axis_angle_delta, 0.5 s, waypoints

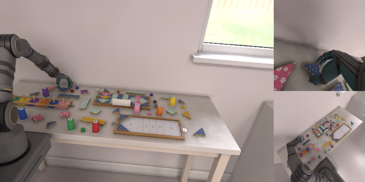R 591 1 19, 0 0 -100, 67 -74 0, 46, tips 12 10 105, 20 68 105, 5 69 106. Base. Camera -437 -468 567, 89 1 -46, 5 -100 7

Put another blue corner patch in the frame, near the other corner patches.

position: 0.1 0.0 -0.4; rotation: -0.36 -0.32 0.88 0.1; gripper: 3.6; thumb: 0.0 0.5 0.0; index: 0.0 -0.5 0.0; middle: 0.0 -0.5 0.0
base: 0.0 0.0 0.0
